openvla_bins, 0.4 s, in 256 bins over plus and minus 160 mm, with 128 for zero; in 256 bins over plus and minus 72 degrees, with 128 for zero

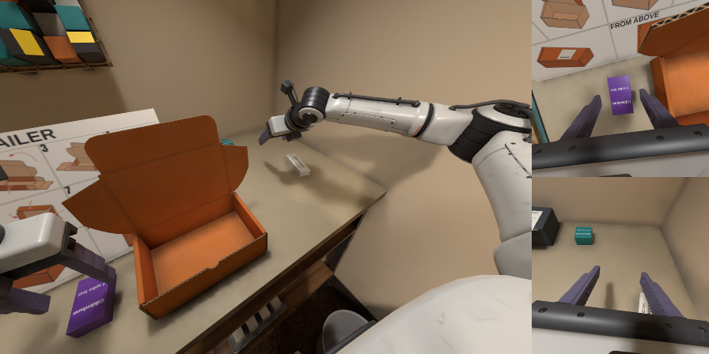R 26 -139 642, -32 8 95, 91 -26 33, 83. L -317 187 296, -9 68 73, 87 -31 39, 78. Base. Camera 1218, 0 -79 -62

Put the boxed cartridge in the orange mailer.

64 109 156 131 120 124 165 128 128 128 128 128 128 155 128 128 128
